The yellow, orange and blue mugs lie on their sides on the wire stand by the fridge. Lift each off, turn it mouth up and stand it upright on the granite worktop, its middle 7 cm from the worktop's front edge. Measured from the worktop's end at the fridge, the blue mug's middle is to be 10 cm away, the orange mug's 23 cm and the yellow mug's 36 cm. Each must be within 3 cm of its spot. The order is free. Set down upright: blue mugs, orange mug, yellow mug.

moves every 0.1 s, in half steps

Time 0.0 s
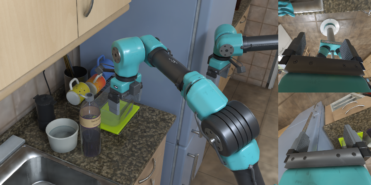C535 R591697561499600500436499423094 L499681491500600500564500577094

R500500500500500500460
R492506501499504508460
R477516503497510520460
R459532506493520533460
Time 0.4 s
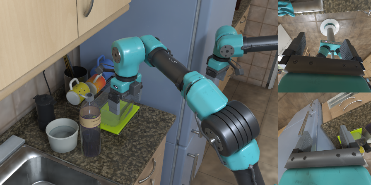C535 R587700562489599498432491427071 L499681491500600500564500577094

R438548507491528545462
R424560508488532549500
R413570511486532548500
R409574514485532544500
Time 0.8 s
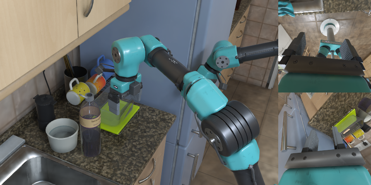C535 R570713564455589496426460446037 L499681491500600500564500577094

R411574513486532538500
R411574515486532536500
R413574513488530537500
R411574515488530537500
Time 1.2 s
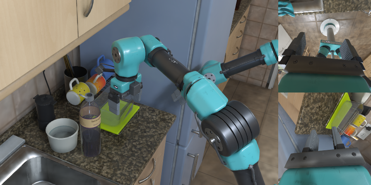C535 R551729567433574501430436469037 L499681491500600500564500577094

R411574515489530535500
R410574517488530537500
R413572515490532537500
R413572515492534541500
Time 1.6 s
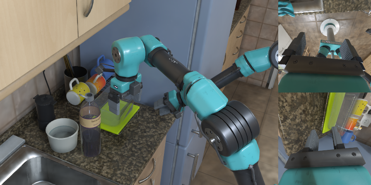C535 R532744570417554513444417490037 L499681491500600500564500577094

R414572517493536545500
R420566518494536550500
R433552516498536550500
R450540512501532545500
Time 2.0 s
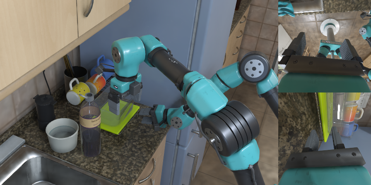C535 R516757574409524535476403503037 L499681491500600500564500577094

R466526509500526536500
R481514503500516524500
R492506501
hold
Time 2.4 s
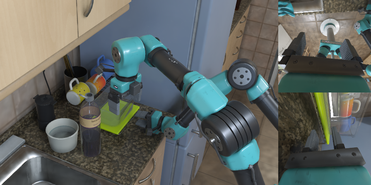C535 R513760575411511544491401505037 L499681491500600500564500577094

R500502500
hold
hold
R487502506
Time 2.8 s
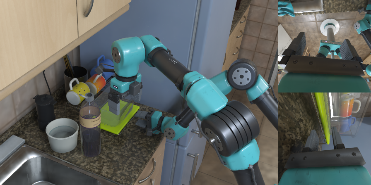C535 R512760575411511544490401505037 L499681491500600500564500577094

R474504510
R470506514
R472506514
R476506512
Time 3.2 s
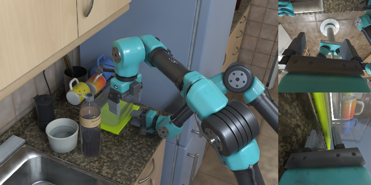C535 R506761578411511544490401505037 L499681491500600500564500577094

R480504509
R489500506
R496500501
hold
hold
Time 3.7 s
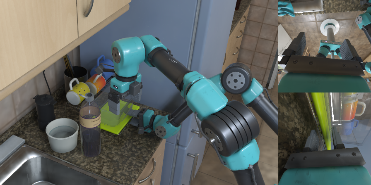C535 R504762579411511544490401505037 L499681491500600500564500577094

R500500500502500500462
hold
hold
hold
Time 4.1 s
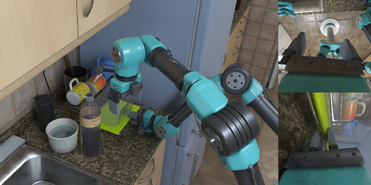C535 R504762579411510544491401504017 L499681491500600500564500577094

hold
R500498500500500500500
hold
hold
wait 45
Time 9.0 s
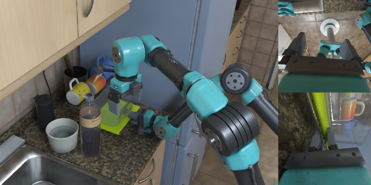C535 R504762579410509544492400504017 L499681491500600500564500577094

R509500495
R520500491
R526498488
R526498488
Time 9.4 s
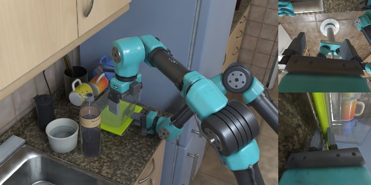C535 R508762577411509544492400504017 L499681491500600500564500577094

R524498488
R520500491
R511500494
hold
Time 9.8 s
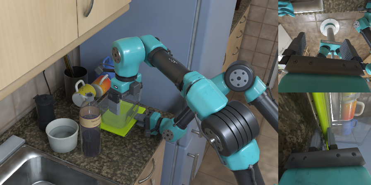C535 R511762576411509544492400504017 L499681491500600500564500577094

hold
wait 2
R500500500500500500500
hold
hold
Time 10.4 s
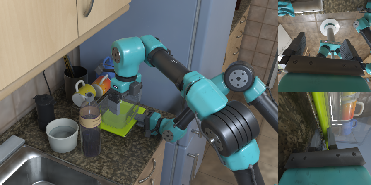C535 R511762576411508544493400503017 L499681491500600500564500577094

hold
R500500500498500498517
hold
hold
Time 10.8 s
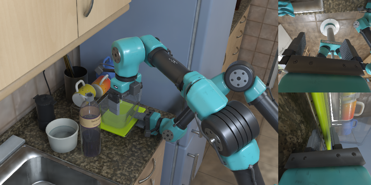C535 R511762576411509544492400504034 L499681491500600500564500577094

R500500500
hold
R509498495500500498500
R522496489
